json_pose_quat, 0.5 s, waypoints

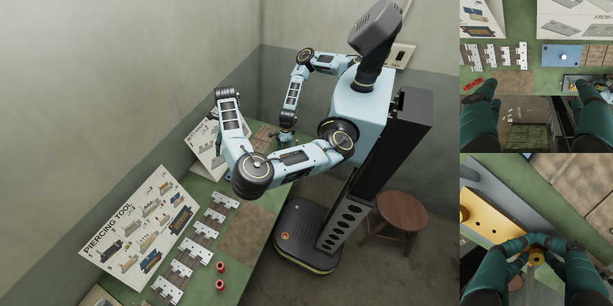R 302 -95 70, -1 0 -100, 64 -76 0, 0, tips 19 -6 128, 19 5 128, -19 18 131, -19 -18 131. L 424 236 362, 0 0 -100, 0 -100 0, 112, tips 19 66 131, 19 -66 131, -19 -66 131, -19 66 131. Base. Camera 84 742 1002, 37 -54 -75, -87 -49 -8
{"right": {"position": [0.302, -0.095, 0.070], "rotation": [0.001, -0.939, -0.343, 0.003], "gripper": 0.000, "thumb": [0.019, -0.006, 0.128], "index": [0.019, 0.005, 0.128], "middle": [-0.019, 0.018, 0.131], "ring": [-0.019, -0.018, 0.131]}, "left": {"position": [0.424, 0.236, 0.362], "rotation": [0.000, 1.000, 0.000, -0.001], "gripper": 0.112, "thumb": [0.019, 0.066, 0.131], "index": [0.019, -0.066, 0.131], "middle": [-0.019, -0.066, 0.131], "ring": [-0.019, 0.066, 0.131]}, "base": [0.000, 0.000, 0.000]}

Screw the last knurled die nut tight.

{"right": {"position": [0.304, -0.117, 0.070], "rotation": [-0.002, -0.960, 0.280, 0.002], "thumb": [0.019, -0.009, 0.129], "index": [0.019, 0.007, 0.127], "middle": [-0.019, 0.007, 0.127], "ring": [-0.019, -0.006, 0.127]}}
